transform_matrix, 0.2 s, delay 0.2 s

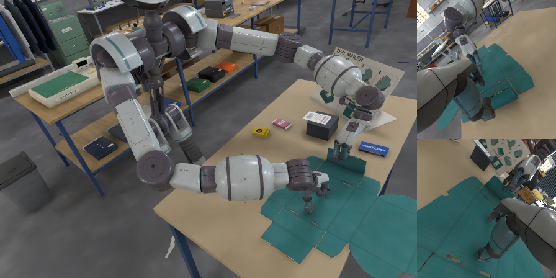R 801 8 822, 17 -1 -98, 5 100 0, 60, tips 21 4 153, 22 114 155, 8 55 93. L 799 228 870, 0 -5 -100, 4 100 -5, 23, tips 25 -29 130, 25 -91 135, 9 -54 93. Base. Camera 1050 -660 1673, -61 52 -60, 73 67 -17
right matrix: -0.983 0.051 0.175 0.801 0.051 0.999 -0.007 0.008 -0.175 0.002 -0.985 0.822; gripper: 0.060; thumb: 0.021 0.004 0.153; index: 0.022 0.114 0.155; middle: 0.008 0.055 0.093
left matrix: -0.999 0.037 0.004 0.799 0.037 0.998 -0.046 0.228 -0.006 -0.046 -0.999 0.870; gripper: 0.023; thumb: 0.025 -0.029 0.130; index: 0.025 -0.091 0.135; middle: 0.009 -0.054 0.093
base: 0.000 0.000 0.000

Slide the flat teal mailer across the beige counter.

right matrix: -0.985 0.050 0.166 0.801 0.051 0.999 -0.001 0.010 -0.166 0.008 -0.986 0.808; gripper: 0.046; thumb: 0.027 0.010 0.154; index: 0.023 0.115 0.155
left matrix: -0.999 0.037 -0.001 0.803 0.037 0.998 -0.057 0.287 -0.001 -0.057 -0.998 0.848; gripper: 0.026; thumb: 0.023 -0.026 0.133; index: 0.025 -0.090 0.135
